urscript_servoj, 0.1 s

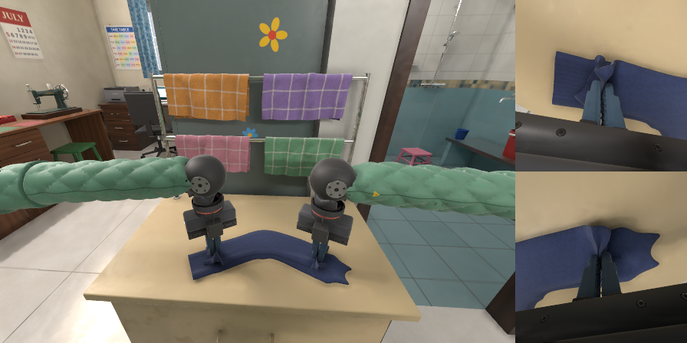R joints 93 45 -87 134 -86 92 -69, 536 -101 824, 0 1 -100, -38 -93 -1, 4. L joints 92 52 -86 136 95 -93 116, 524 157 825, 0 0 -100, 53 -85 0, 4. Torso joints 443. Base. Head 6 26. Camera 152 10 1233, 89 9 -44, 10 -99 0
servoj([1.6258, 0.7900, -1.5241, 2.3303, -1.4923, 1.5983, -1.2096]) # right
rq_move(245) # right
servoj([1.6059, 0.9162, -1.4969, 2.3821, 1.6528, -1.6224, 2.0252]) # left
rq_move(246) # left
set_torso([0.443])
set_base([0.000, 0.000, 0.0000])
set_head([0.1007, 0.4495])

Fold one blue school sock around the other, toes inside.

servoj([1.6239, 0.7918, -1.5240, 2.3409, -1.4934, 1.5979, -1.2006]) # right
rq_move(246) # right
servoj([1.6036, 0.9157, -1.4970, 2.3884, 1.6505, -1.6205, 2.0319]) # left
rq_move(255) # left
